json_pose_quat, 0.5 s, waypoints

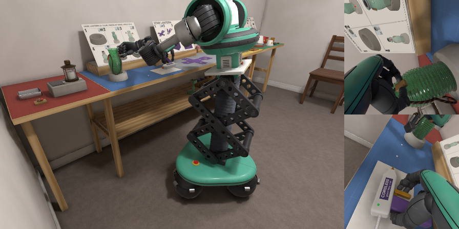R 488 -228 811, -7 9 -99, 49 87 5, 48, tips 15 15 124, 24 78 126, 6 78 126, -10 41 62, -21 40 56. L 669 111 899, 36 86 -37, -92 38 -3, 4, tips 18 -33 107, 18 -59 108, 7 -45 63, -10 -43 56, -22 -42 51. Base. Camera -222 1031 1151, 42 -77 -49, -88 -47 0
{"right": {"position": [0.488, -0.228, 0.811], "rotation": [0.044, -0.252, -0.966, -0.036], "gripper": 0.048, "thumb": [0.015, 0.015, 0.124], "index": [0.024, 0.078, 0.126], "middle": [0.006, 0.078, 0.126], "ring": [-0.010, 0.041, 0.062], "little": [-0.021, 0.040, 0.056]}, "left": {"position": [0.669, 0.111, 0.899], "rotation": [0.473, -0.467, 0.683, 0.303], "gripper": 0.004, "thumb": [0.018, -0.033, 0.107], "index": [0.018, -0.059, 0.108], "middle": [0.007, -0.045, 0.063], "ring": [-0.010, -0.043, 0.056], "little": [-0.022, -0.042, 0.051]}, "base": [0.000, 0.000, 0.000]}

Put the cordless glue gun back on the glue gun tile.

{"right": {"gripper": 0.033, "thumb": [0.015, 0.022, 0.124], "index": [0.024, 0.075, 0.125], "middle": [0.006, 0.074, 0.125], "ring": [-0.010, 0.041, 0.061], "little": [-0.021, 0.039, 0.056]}, "left": {"position": [0.666, 0.103, 0.897], "gripper": 0.000, "thumb": [0.018, -0.036, 0.105], "index": [0.019, -0.054, 0.105], "middle": [0.007, -0.045, 0.062], "ring": [-0.010, -0.043, 0.055], "little": [-0.021, -0.041, 0.051]}}
